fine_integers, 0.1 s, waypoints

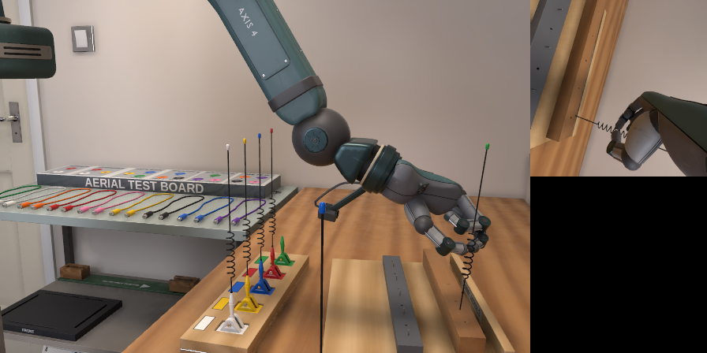R 123 -746 130, -46 -64 -61, 78 -62 5, 0, tips 18 34 106, 19 55 109, 7 44 68. Base. Camera -522 -756 342, 90 40 -19, 40 -92 -1
12318,-74645,13021,22593,10600,-10669,10,1760,3416,10638,1858,5500,10856,684,4352,6798,0,0,0

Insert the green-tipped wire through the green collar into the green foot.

12617,-74477,13659,22646,10553,-10711,0,1760,3665,10476,1864,5224,10706,678,4350,6829,88,-1,-1
